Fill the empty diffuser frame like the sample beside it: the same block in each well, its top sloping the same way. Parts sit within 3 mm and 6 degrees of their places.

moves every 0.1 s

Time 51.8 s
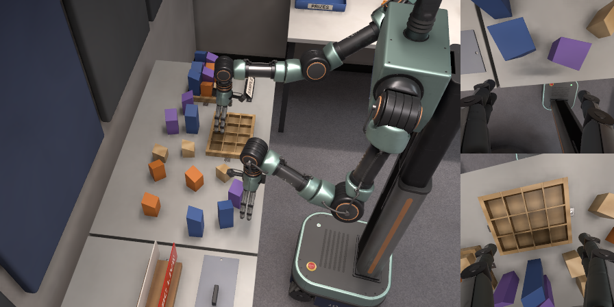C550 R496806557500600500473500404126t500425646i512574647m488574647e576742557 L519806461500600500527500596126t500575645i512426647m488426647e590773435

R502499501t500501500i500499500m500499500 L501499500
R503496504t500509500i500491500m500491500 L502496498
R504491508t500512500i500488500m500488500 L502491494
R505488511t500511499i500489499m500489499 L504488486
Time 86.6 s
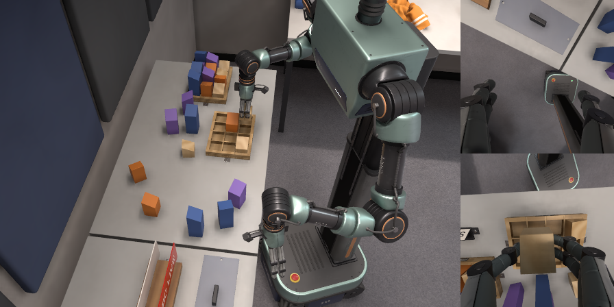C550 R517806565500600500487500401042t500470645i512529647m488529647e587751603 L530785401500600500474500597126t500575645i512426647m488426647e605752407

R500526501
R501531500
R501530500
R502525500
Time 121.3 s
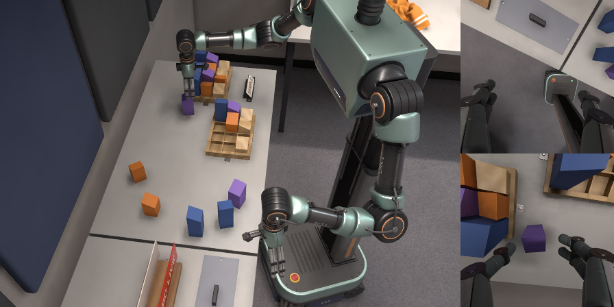C550 R459806596501600499506499400068t500457646i512542647m488542647e539744602 L530785401500600500474500597126t500575645i512426647m488426647e605752407

R490504505
R497501502501499501500
hold
hold
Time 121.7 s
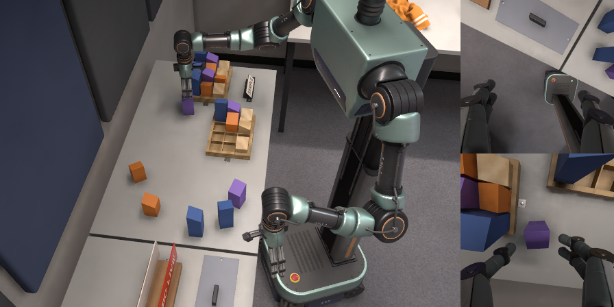C550 R456807598500600500508500400068t500457646i512542647m488542647e536744600 L530785401500600500474500597126t500575645i512426647m488426647e605752407

hold
hold
R501504500500501500500t500504500i500496500m500496500
R501511500t500505500i500495500m500495500
R501517500t500505500i500495500
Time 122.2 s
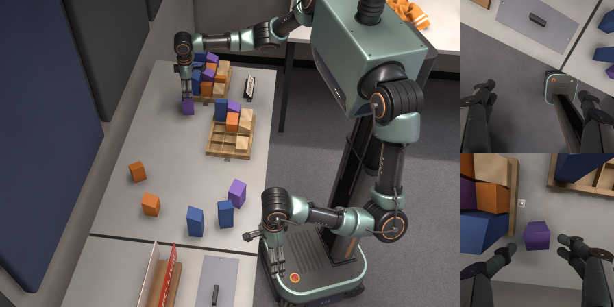C550 R456810598500600500507500400062t500460646i512539647m488539647e536744599 L530785401500600500474500597126t500575645i512426647m488426647e605752407

R501520500t500505500i500495500m500495500
R501518499t500505500i500495500m500495500
R501513500t500505500i500495500m500495500
R501506500t500505500i500495500m500495500
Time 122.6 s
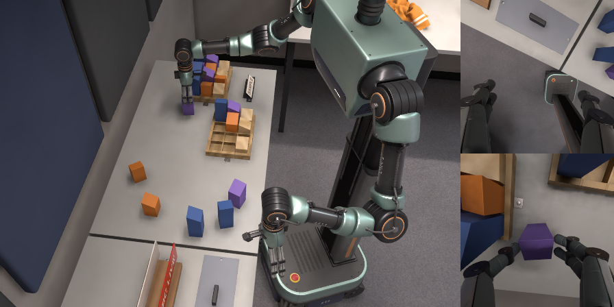C550 R456817598500600500507500400051t500465646i512534647m488534647e535745596 L530785401500600500474500597126t500575645i512426647m488426647e605752407

Rt500505500i500495500m500494500
Rt500505500i500494500m500494500
Rt500501500i500499500m500499500
Rt500510497i500492498m500492498
R501497500t500521494i500485496m500485496
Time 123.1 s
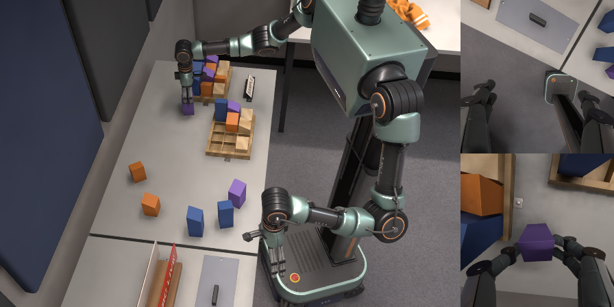C550 R456818597500600500507500400044t500468646i512530647m488530647e535745596 L530785401500600500474500597126t500575645i512426647m488426647e605752407

R501491500t500527490i500479493m500479493
R502482499500502500500i500480494m500480494
R508469495500508500500t500527491i500479494m500479494
R514460490500516500500t500526491
